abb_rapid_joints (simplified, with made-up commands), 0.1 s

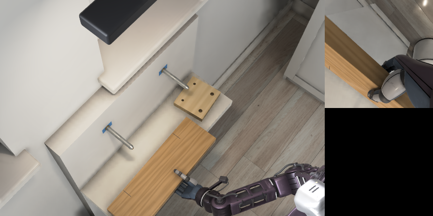R joints 10 21 -61 100 -43 -60 -101, 463 -38 15, 98 4 19, 19 0 -98, 32, tips 12 17 105, 18 61 105, 3 62 105, -11 60 103, -23 60 92. Torso joints 625. Base. Camera 189 351 1569, 27 -32 -91, -76 -65 0
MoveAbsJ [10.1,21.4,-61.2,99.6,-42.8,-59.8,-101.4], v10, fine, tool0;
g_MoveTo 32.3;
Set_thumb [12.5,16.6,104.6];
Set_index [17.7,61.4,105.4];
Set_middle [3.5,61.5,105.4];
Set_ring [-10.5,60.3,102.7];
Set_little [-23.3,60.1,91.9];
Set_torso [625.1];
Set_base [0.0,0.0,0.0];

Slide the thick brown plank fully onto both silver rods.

MoveAbsJ [10.1,21.4,-61.2,99.6,-42.8,-59.7,-101.3], v10, fine, tool0;
g_MoveTo 14.2;
Set_thumb [17.0,56.9,86.1];
Set_index [16.7,42.6,99.4];
Set_middle [3.5,53.4,102.0];
Set_ring [-10.5,57.3,101.2];
Set_little [-23.2,61.3,91.8];
Set_base [0.0,0.1,0.0];
